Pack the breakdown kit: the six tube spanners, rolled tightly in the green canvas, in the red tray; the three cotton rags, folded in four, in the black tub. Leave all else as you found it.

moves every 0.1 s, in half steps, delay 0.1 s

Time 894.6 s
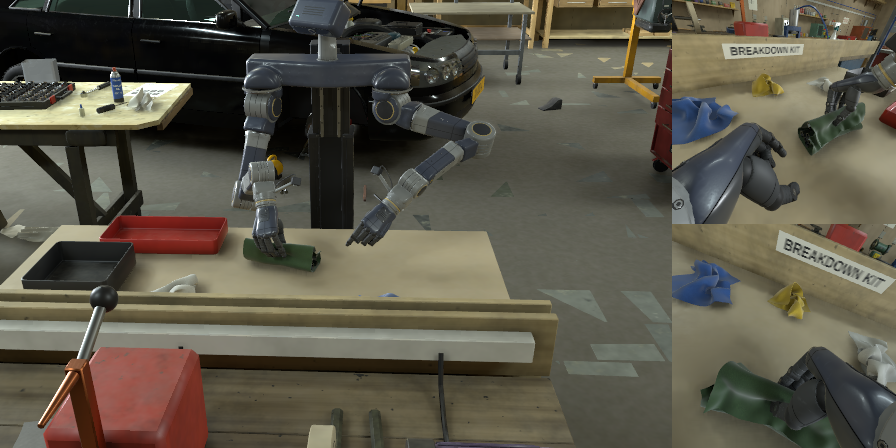C525 R460725666530595503482509402007t515526625i520552626m503546625r488549620l473550609e426717752 L511720676440577523537501593025t515481624i515425625m506456574r490460566l479461559e610666738

hold
hold
hold
hold
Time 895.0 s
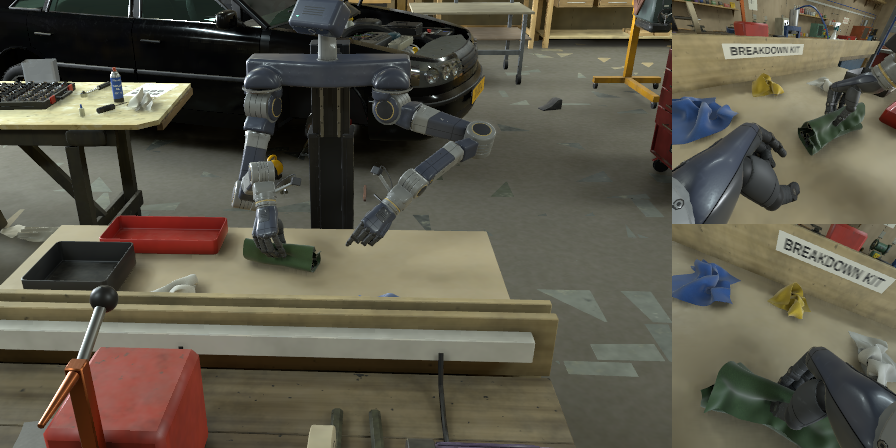C525 R460726666530595503482509402007t515526625i520552626m503546625r488549620l473550609e426717752 L511720676440577523537501593025t515481624i515425625m506456574r490460566l479461559e610666738

hold
hold
hold
hold
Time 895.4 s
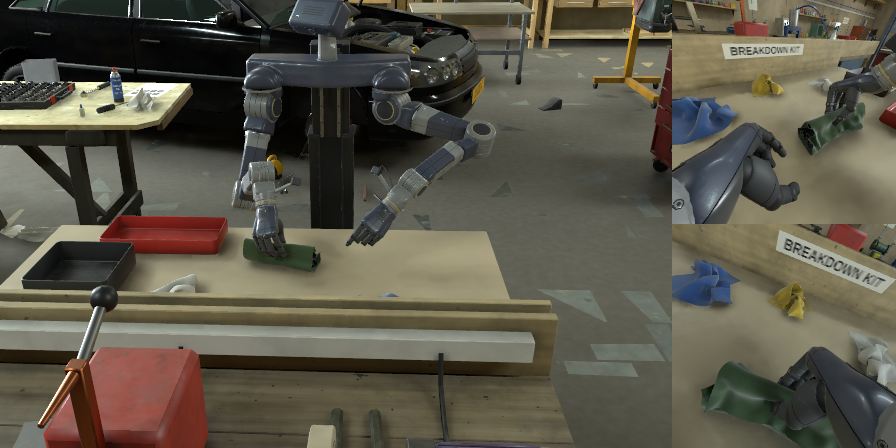C525 R460726666530595503482509402007t515526625i520552626m503546625r488549620l473550609e426717752 L511720676440577523537501593025t515481624i515425625m506456574r490460566l479461559e610666738

hold
hold
hold
hold
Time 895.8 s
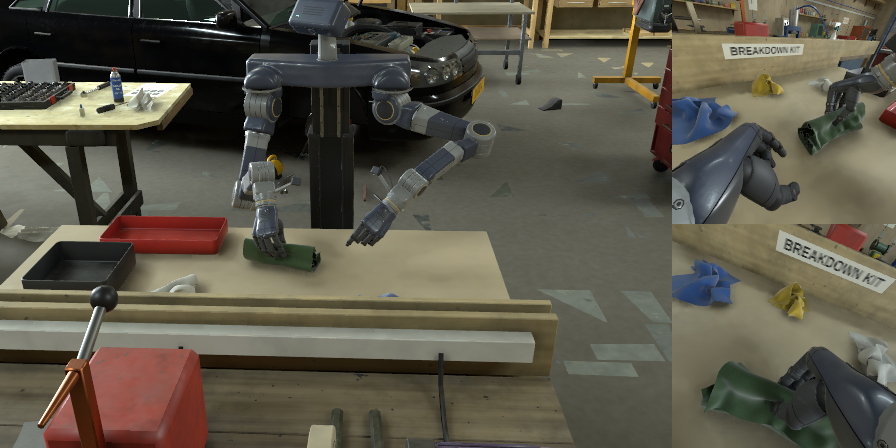C525 R460725666530595503482509402007t515526625i520552626m503546625r488549620l473550609e426717752 L511720676440577523537501593025t515481624i515425625m506456574r490460566l479461559e610666738

hold
hold
hold
hold
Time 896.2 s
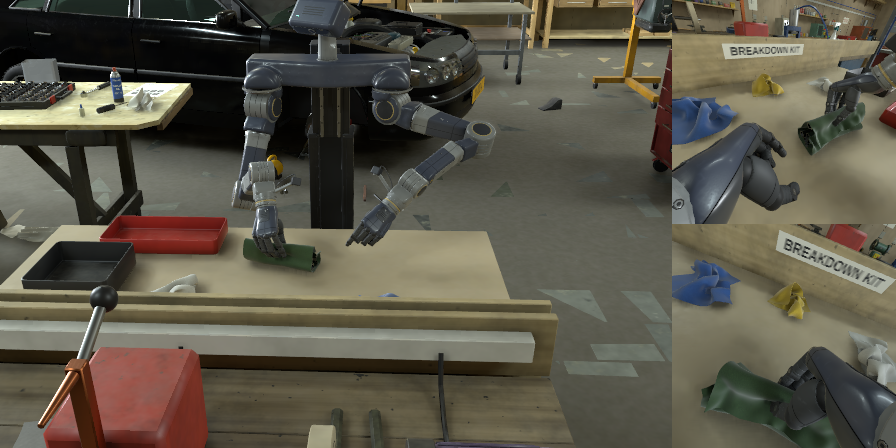C525 R460725666530595503482509402007t515526625i520552626m503546625r488549620l473550609e426717752 L511720676440577523537501593025t515481624i515425625m506456574r490460566l479461559e610666738

hold
hold
hold
hold
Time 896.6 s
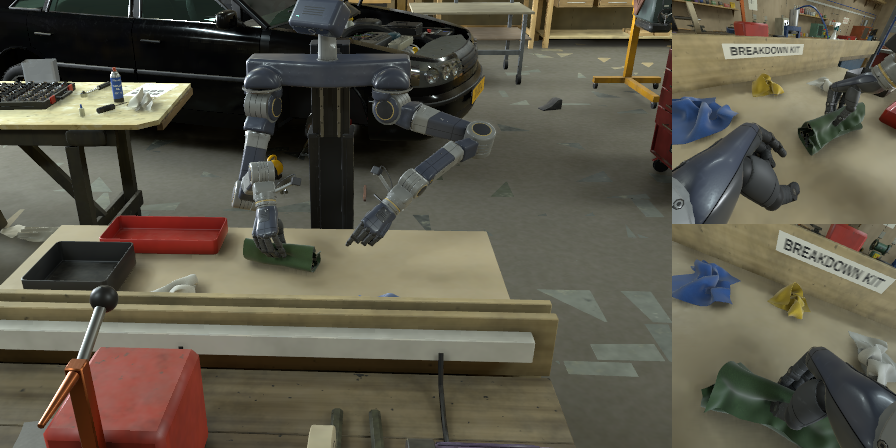C525 R460725666530595503482509402007t515526625i520552626m503546625r488549620l473550609e426717752 L511720676440577523537501593025t515481624i515425625m506456574r490460566l479461559e610666738

hold
hold
hold
hold
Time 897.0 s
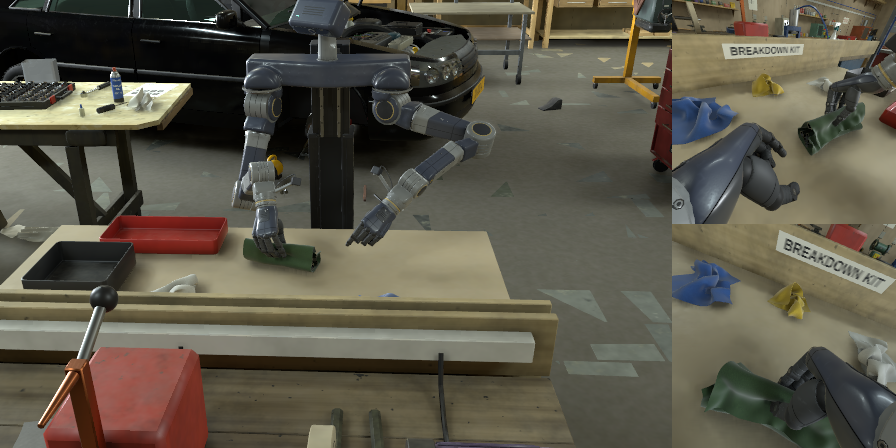C525 R460725666530595503482509402007t515526625i520552626m503546625r488549620l473550609e426717752 L511720676440577523537501593025t515481624i515425625m506456574r490460566l479461559e610666738

hold
hold
hold
hold
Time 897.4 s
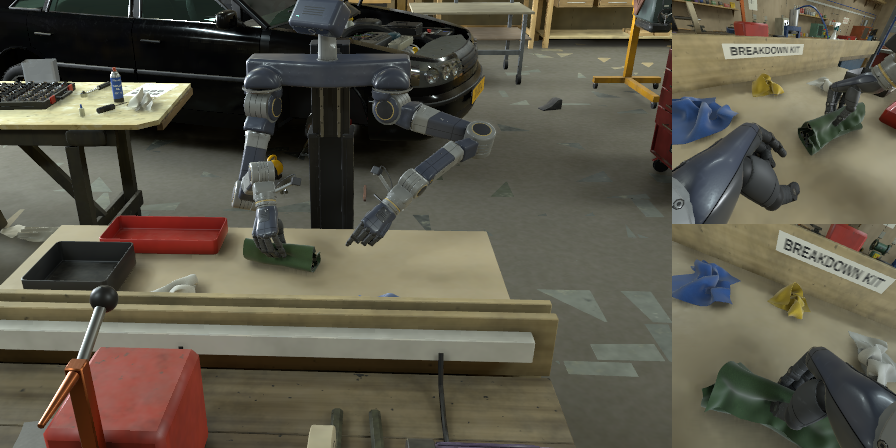C525 R460725666530595503482509402007t515526625i520552626m503546625r488549620l473550609e426717752 L511720676440577523537501593025t515481624i515425625m506456574r490460566l479461559e610666738

hold
hold
hold
hold
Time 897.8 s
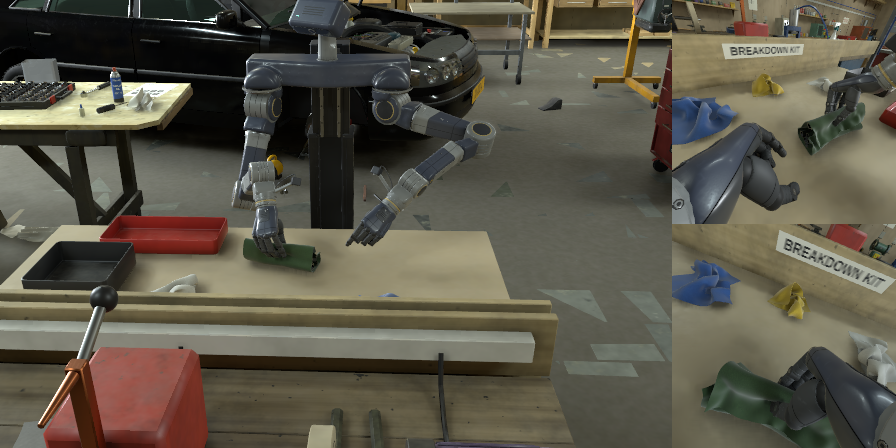C525 R460725666530595503482509402007t515526625i520552626m503546625r488549620l473550609e426717752 L511720676440577523537501593025t515481624i515425625m506456574r490460566l479461559e610666738

hold
hold
hold
hold
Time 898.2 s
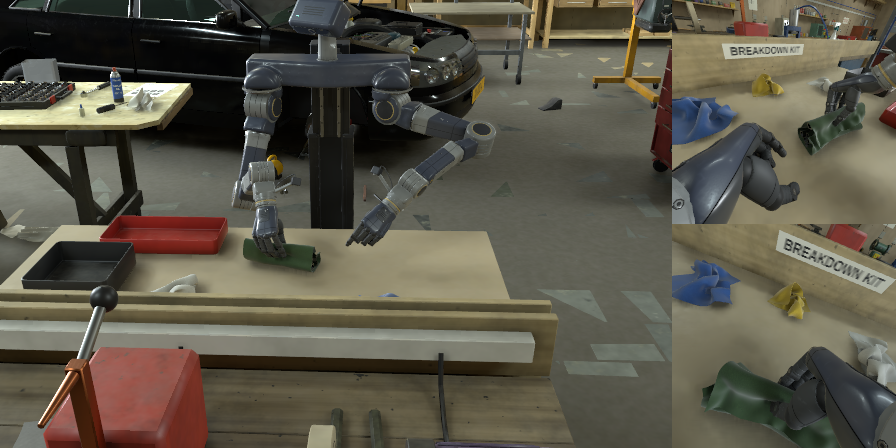C525 R460725666530595503482509402007t515526625i520552626m503546625r488549620l473550609e426717752 L511720676440577523537501593025t515481624i515425625m506456574r490460566l479461559e610666738

hold
hold
hold
hold
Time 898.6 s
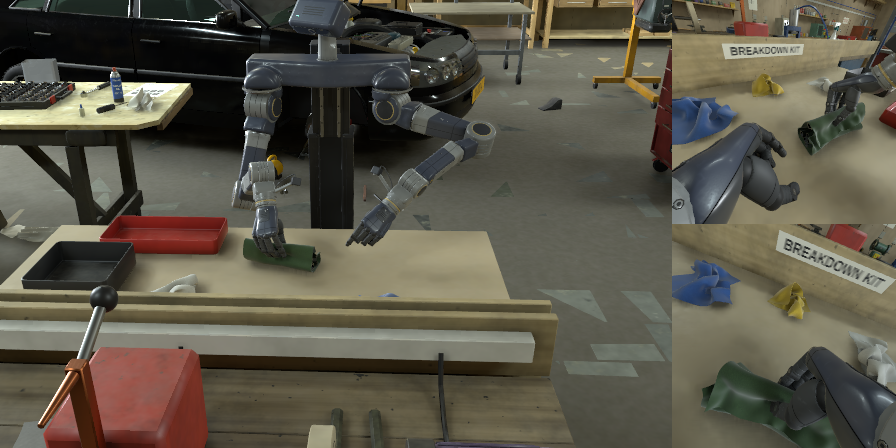C525 R460725666530595503482509402007t515526625i520552626m503546625r488549620l473550609e426717752 L511720676440577523537501593025t515481624i515425625m506456574r490460566l479461559e610666738

L499498501
R499498499 L499498499 B499500500
R500498494 L500498494 B497499500
R501498490 L500498492 B495499500
